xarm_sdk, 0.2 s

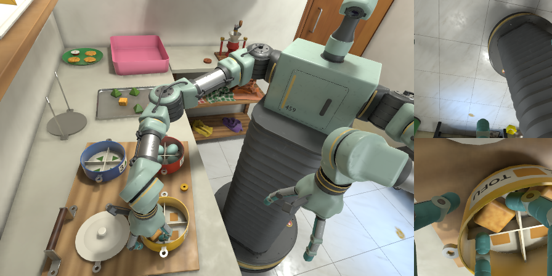R 625 -207 54, 0 0 -100, -100 7 0, 54, tips 0 -35 146, 31 18 146, -30 17 146. L 438 114 238, 0 0 -100, 0 -100 0, 142, tips 0 82 147, 71 -41 147, -71 -41 147. Base. Camera 808 30 732, -64 -34 -69, -55 83 10
right.set_servo_cartesian([625.0, -207.5, 54.4, 179.9, 0.2, -94.0])
right.set_gripper_position(321)
right.move_thumb(0.0, -35.4, 146.3)
right.move_index(30.6, 17.5, 146.5)
right.move_middle(-29.6, 16.7, 146.5)
left.set_servo_cartesian([438.1, 114.5, 237.7, -180.0, 0.1, 0.0])
left.set_gripper_position(850)
left.move_thumb(0.0, 82.0, 146.6)
left.move_index(71.1, -41.0, 146.5)
left.move_middle(-71.1, -41.0, 146.5)
base.move(0.0, 0.0, 0.0)

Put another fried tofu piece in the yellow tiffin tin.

right.set_servo_cartesian([623.2, -210.0, 83.8, 179.9, 0.2, -94.5])
right.set_gripper_position(323)
right.move_thumb(0.0, -35.5, 146.3)
right.move_index(30.0, 17.1, 146.8)
right.move_middle(-29.3, 16.4, 146.7)
left.set_servo_cartesian([438.1, 114.3, 237.8, -180.0, 0.1, 0.0])
base.move(0.0, 0.1, 0.0)
